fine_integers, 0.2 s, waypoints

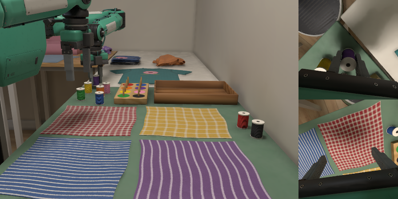R 452 -215 156, 0 0 -100, 0 100 0, 110. L 356 171 35, 1 0 -100, 70 72 0, 31. Base. Camera 788 -974 321, -16 94 -29, 99 17 1
45243,-21479,15575,-4,-31392,-6,11000,35631,17112,3536,11819,29013,1,3138,0,0,0

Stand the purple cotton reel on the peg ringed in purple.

45244,-21507,15549,0,-31403,-7,11000,36617,17280,9536,11815,29041,-46,2551,0,0,0
